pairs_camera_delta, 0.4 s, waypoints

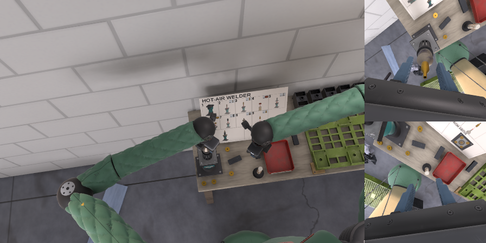R 315 119 1331, 11 37 92, 61 -76 23, 46. L 100 103 1330, 12 37 92, 78 54 -32, 51. Camera 1621, -11 -37 -92

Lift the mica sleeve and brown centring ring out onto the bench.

R: position x=-1 y=+0 z=+0 rotation rx=+0.4 ry=-0.4 rz=+0.2 | L: position x=+4 y=+12 z=+29 rotation rx=+0.1 ry=+0.0 rz=+0.0
